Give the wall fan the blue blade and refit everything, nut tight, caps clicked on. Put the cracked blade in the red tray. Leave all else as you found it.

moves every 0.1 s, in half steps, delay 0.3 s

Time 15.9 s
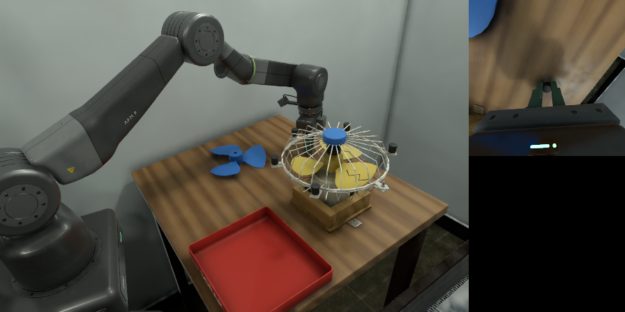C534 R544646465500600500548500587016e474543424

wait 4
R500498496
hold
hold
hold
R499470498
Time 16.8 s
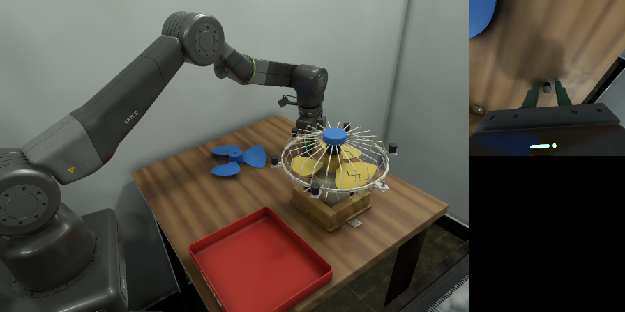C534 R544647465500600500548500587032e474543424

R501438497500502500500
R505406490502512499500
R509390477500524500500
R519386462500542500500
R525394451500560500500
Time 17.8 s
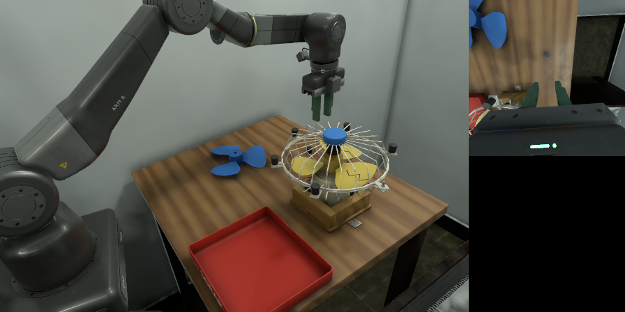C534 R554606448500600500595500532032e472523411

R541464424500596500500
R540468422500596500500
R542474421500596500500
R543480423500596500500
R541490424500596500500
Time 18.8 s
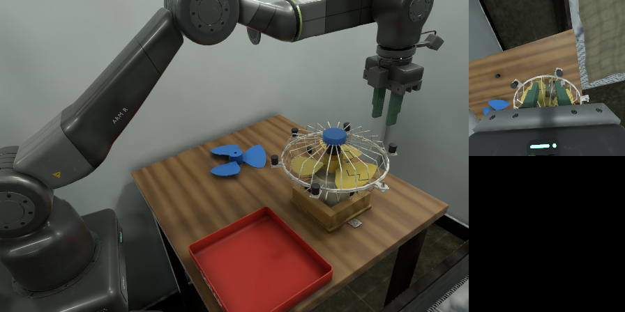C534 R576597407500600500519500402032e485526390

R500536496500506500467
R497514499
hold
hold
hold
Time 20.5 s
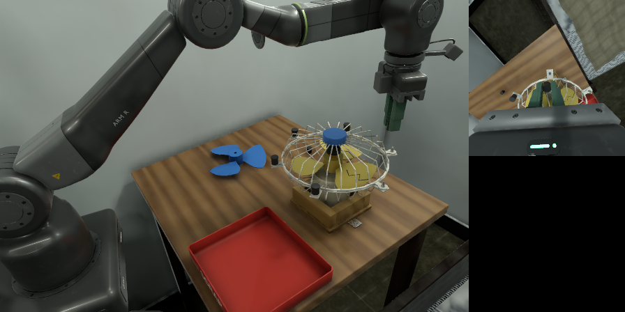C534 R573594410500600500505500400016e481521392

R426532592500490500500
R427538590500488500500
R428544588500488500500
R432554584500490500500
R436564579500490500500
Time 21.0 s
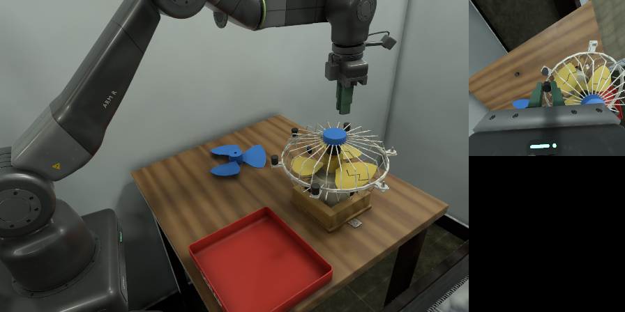C534 R553599436500600500515500401016e469514404

R443578570503490501500
R451590560503492501500
R461602546500494500500
R471606533500496500500
R483600518
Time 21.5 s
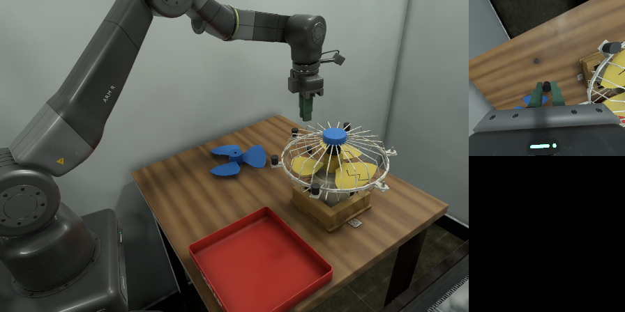C534 R535620460500600500526500403016e464519417

R493586507
R496560500
R499532498
R499510498
hold
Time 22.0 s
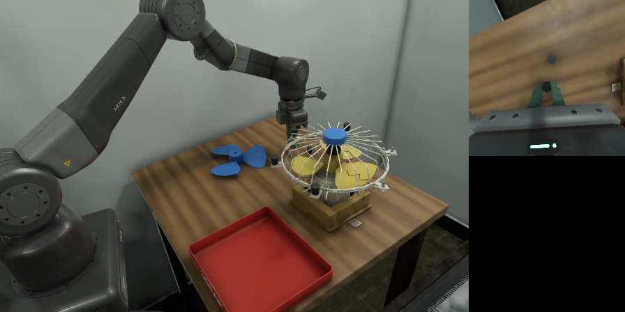C534 R531644465500600499527500404016e467532424

R499500498
hold
R499500498500500500517
hold
hold
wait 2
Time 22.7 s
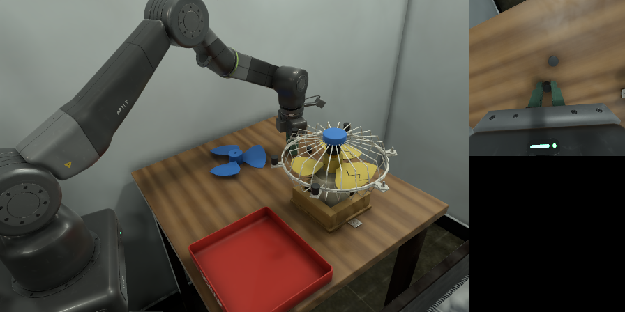C534 R531647465500600500527500404027e467533425

hold
R501466497502498499500
R503430493502496499500
R513400482500490500500
R526390467498480501500
R543392451500468500500
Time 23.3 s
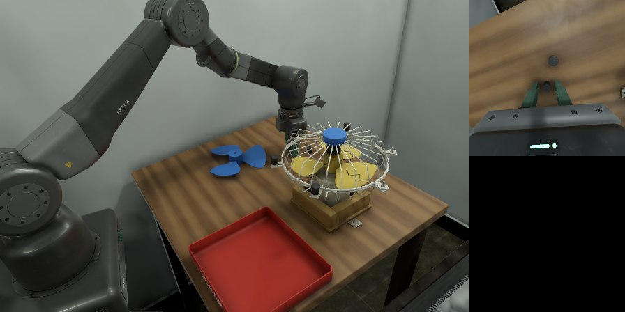C534 R531640465500600500529500404033e466529423

R557402437500458500500
R564416426500450500500
R570426420500446500500
R575438417500444500500
R574452419500446500500
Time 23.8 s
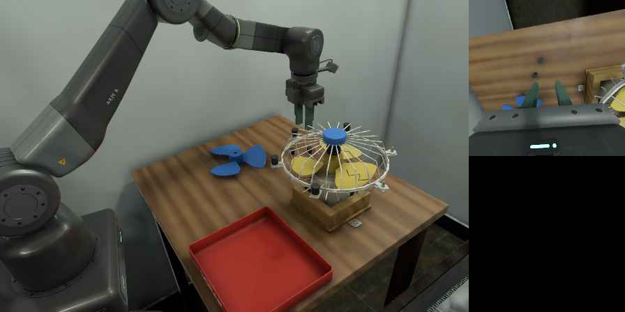C534 R542615453500600500554500416033e468518411

R555486437500458500500
R535518459500472500500
R516532480499486498500
R505530492499496498467
R497518499
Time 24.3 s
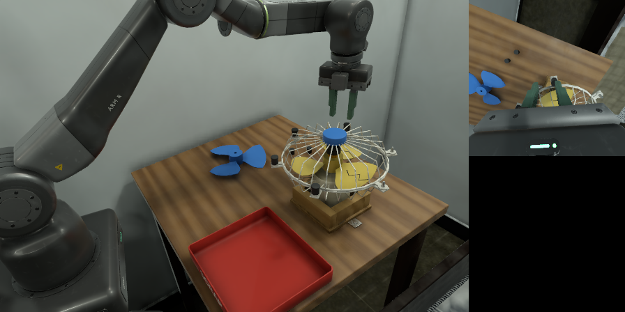C534 R559604434500600501585501448033e476521402

R498504501500500500500
hold
R499498498
hold
hold
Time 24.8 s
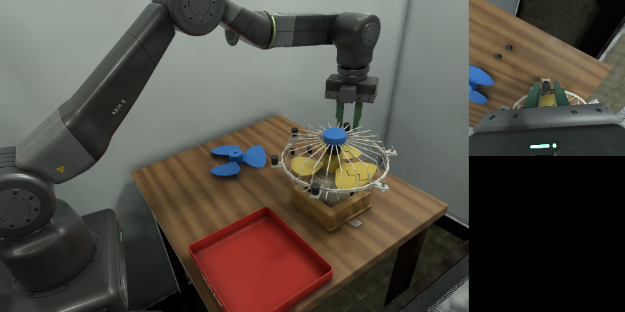C534 R561610432500600500588500452016e478523402

hold
R499476498
R497454499500502500500
R487430506500516500500
R471442514500536500508
R447464529500564500500
R428492539500590500500
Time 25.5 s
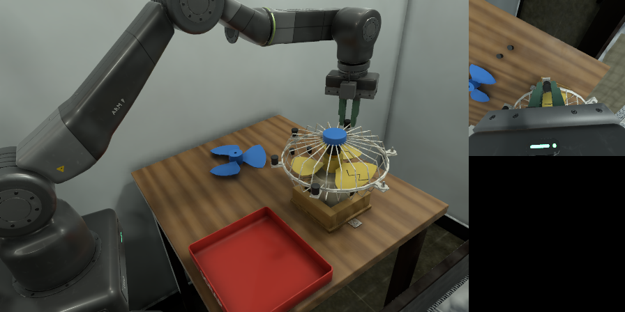C534 R561603432500600500586500450016e476520402

R420514546500600500500
R420528546500602500500
R419542544500604500500
R421554543500604500500
R426574540500598500500
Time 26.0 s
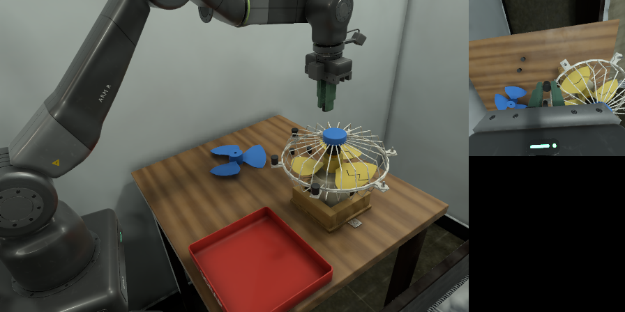C534 R542601444500600500521500402016e464510405

R433594536502588499500
R447610529503568501500
R462616519503548501500
R478612510500528500500
R489596505500514500500
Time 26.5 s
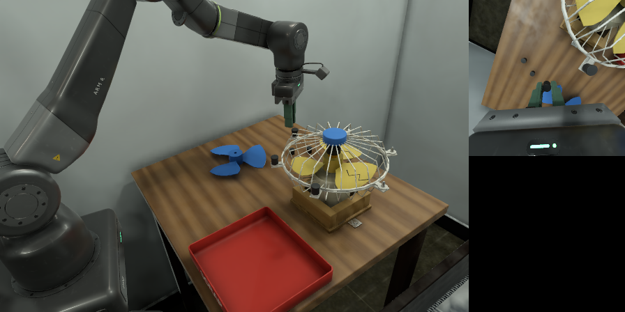C534 R523623454500600500441500419016e459512414

R494566499
R498536497
R501514497
hold
hold
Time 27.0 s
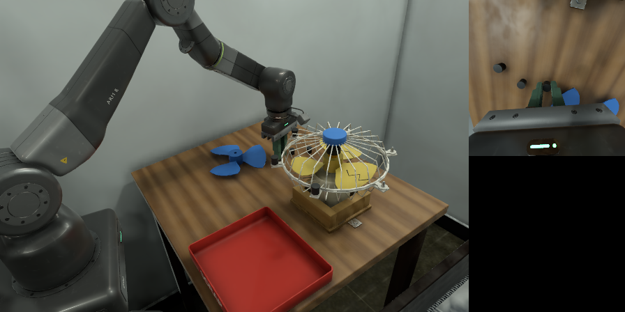C534 R520645456500600500431500428016e463523421

hold
R499500498500500500517
hold
hold
hold
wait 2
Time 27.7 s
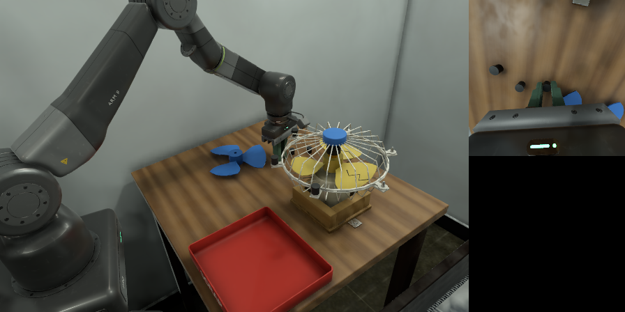C534 R520647456500600500431500428034e463524422

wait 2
R501470497
R500440496
R501414490502502499500
R504400481500506500500
R509392466500510500500
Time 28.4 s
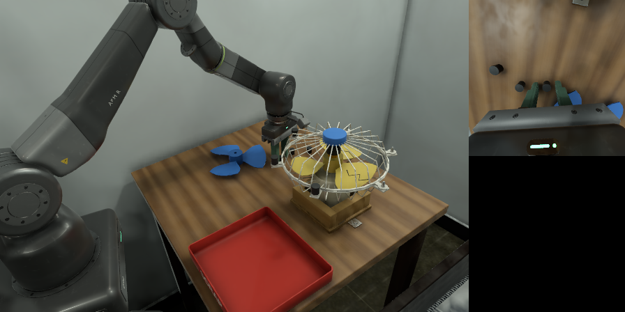C534 R521642456500600500431500428033e462520420

R513394454500514500500
R516404440500518500500
R520414430500520500500
R520430428500520500500
R517452434500520500500
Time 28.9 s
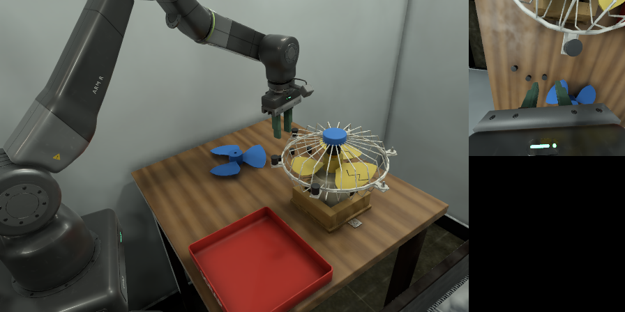C534 R523615448500600500424500435033e456504407

R513492454498514501500
R507526474498508501500
R501536490
R498526497500500500467
R499512498
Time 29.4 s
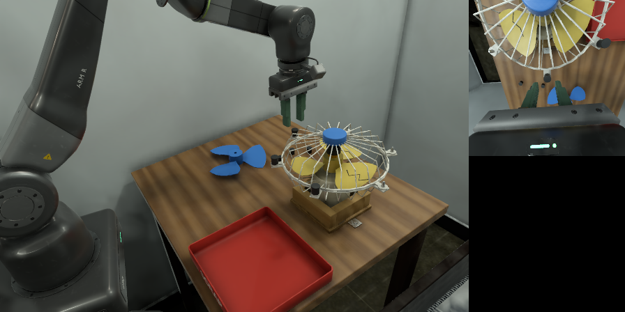C534 R528605432500600500415500448033e456499399

hold
hold
hold
hold
hold
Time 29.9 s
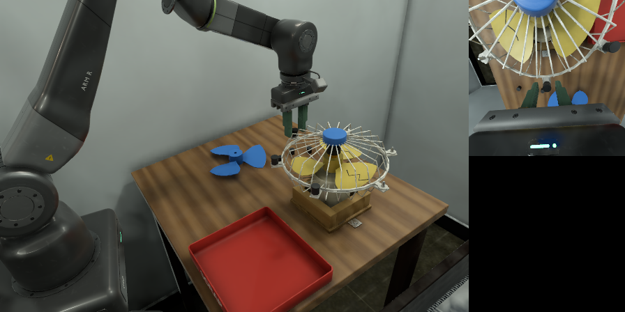C534 R528610431500600500415500448028e457500399

hold
R499478498
R498462501
R496450509501494497500
R495472525500486500509
R493508552500474500500
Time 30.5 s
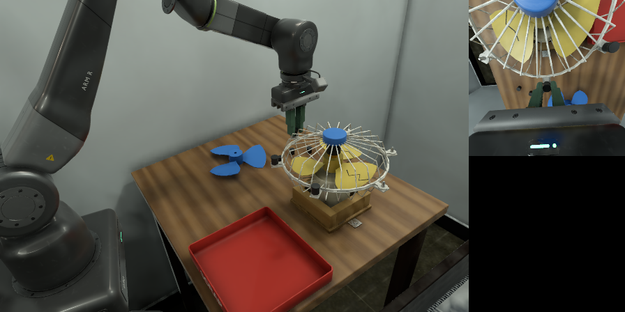C534 R528606432500600500415500448016e456499398

R489540576500460500500
R485562588500454500500
R486572590500454500500
R487578587502454499500
R487580584502454499500
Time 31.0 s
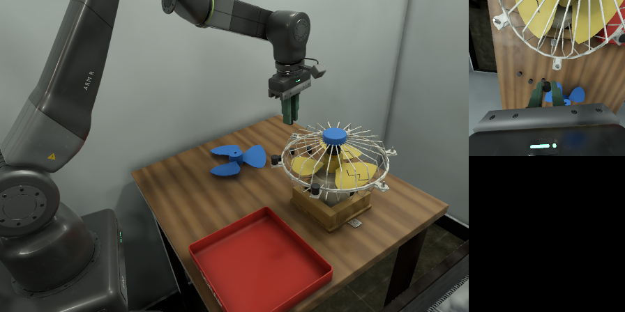C534 R526610447500600499433499426016e456505408

R487584580502456499500
R488586574502462499500
R491582553503472501500
R493574530501482502500
R498552511
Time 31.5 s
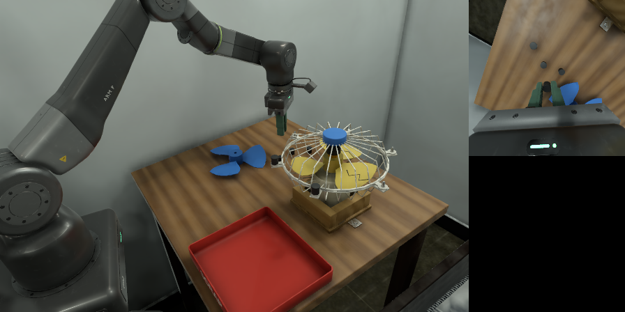C534 R522636472500600500471500404016e460524425

R499530503502498499500
R499510498
hold
hold
hold
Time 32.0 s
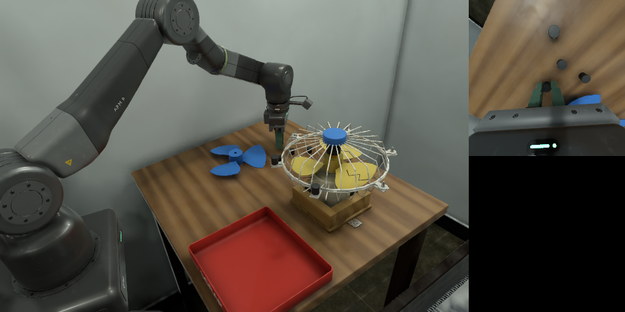C534 R522646475500600500476500403017e462533430

R499500498500500500516
hold
hold
hold
hold
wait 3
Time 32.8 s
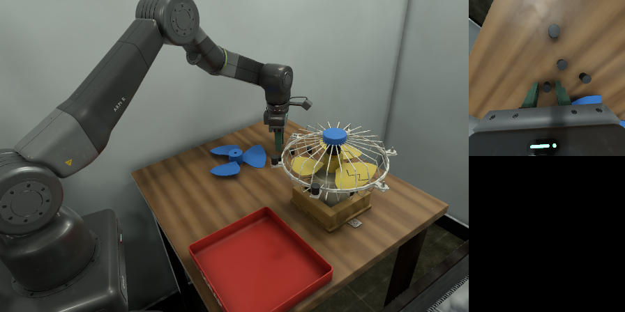C534 R522646475500600500476500403032e462533430

R498468494
R498438485
R494418457500496500500
R490414425500492500500
R489412408500490500500
R486416400500490500500
R484422396498490501500
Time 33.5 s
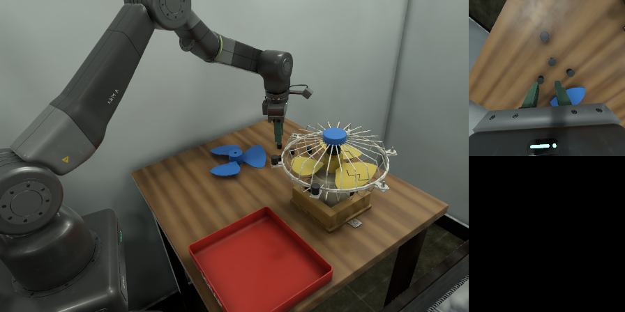C534 R521631466500600500479500402032e459519422

R484426394498490501500
R483428392498488501500
R485428391500488500500
R484432389500488500500
R484440387498488501500
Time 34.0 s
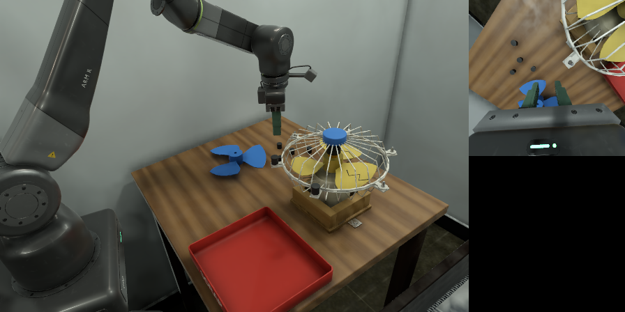C534 R517610438500600500489500401032e451497402

R483460385498488501500
R485486391498490501500
R488528422498492501500
R494562457
R498560482
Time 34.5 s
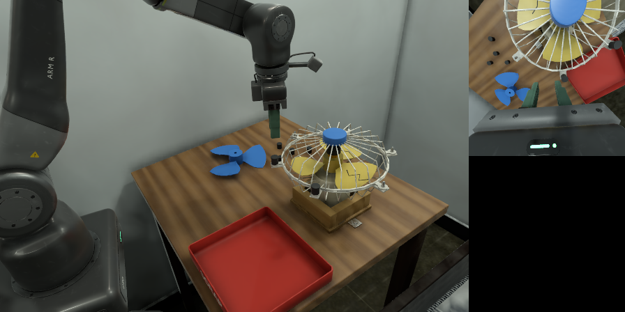C534 R513597408500600501500501400032e442485383

R500540496499500498467
R497518499
hold
hold
hold
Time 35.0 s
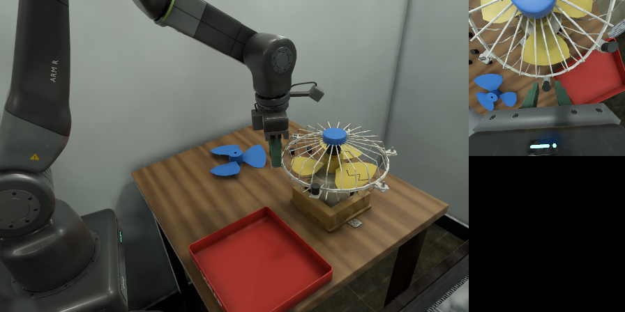C534 R512610402500600500502500400032e447488384

hold
hold
hold
hold
hold
hold
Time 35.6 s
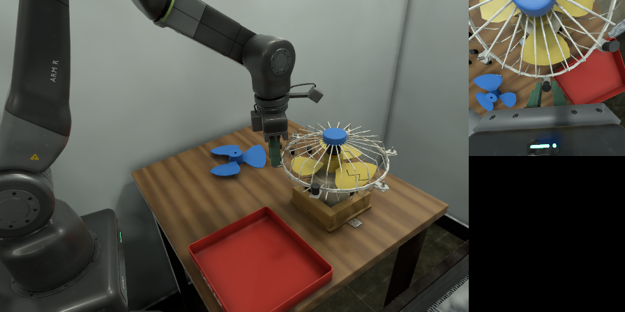C534 R512610403500600500502500400016e447488384

hold
R499480498
R497460499
R485454510
R468470525500500500508
R444496545
R423520561
R412536570
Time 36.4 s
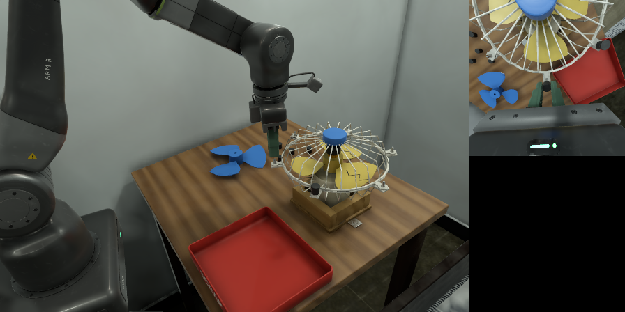C534 R510603404500600500502500400016e441484382

R410544571
R412548570
R414550569
R414552569
R414552569
